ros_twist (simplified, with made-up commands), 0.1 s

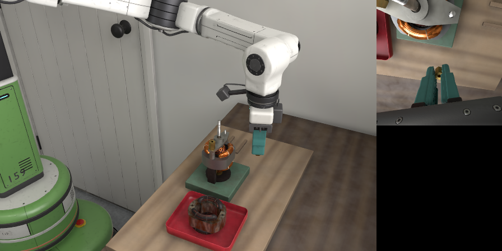R 839 267 129, 0 1 -100, -55 84 0, 12. Camera 1235 -386 677, -58 61 -54, 74 68 -3

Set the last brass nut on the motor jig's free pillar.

twist: {linear: {x: -0.119, y: -0.032, z: 0.118}, angular: {x: 0.05, y: -0.02, z: 1.91}}
gripper: {position: 0.000}
